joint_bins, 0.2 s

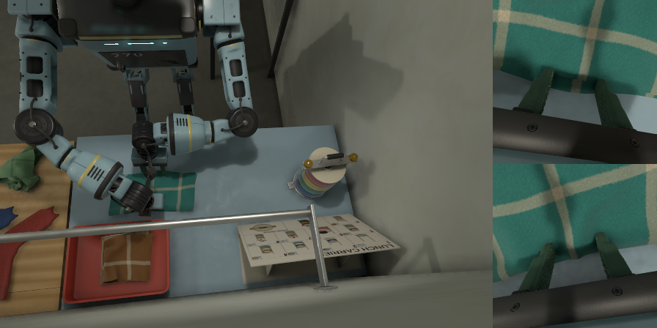R joints 105 7 -100 63 90 -77 -119, 552 -25 15, -10 2 -99, 8 100 1, 52. L joints 85 13 -85 104 46 -94 83, 430 -12 16, 24 -1 -97, -7 -100 -1, 53. Torso joints 405. Base. Camera 831 164 1106, -35 14 -93, 12 99 10

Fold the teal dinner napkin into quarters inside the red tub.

127 127 128 125 128 128 126 120 128 128 128 127 128 129 128 123 128 128 128 128
